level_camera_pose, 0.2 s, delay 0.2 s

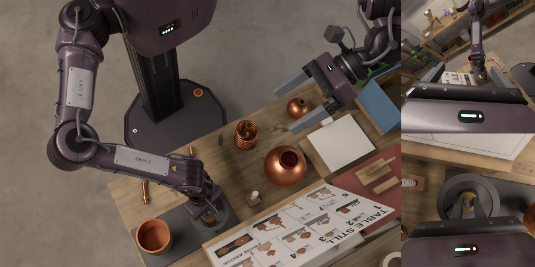R 16 1200 228, 18 97 -19, -73 0 -68, 23. L 166 691 336, -77 53 -36, -9 47 88, 110. Base. Camera 2022, -1 93 38, 100 1 0
R504800307518597481427500432023 L542673334423553464491547588110 B500500500

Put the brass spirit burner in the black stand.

R504802307518597481427500432038
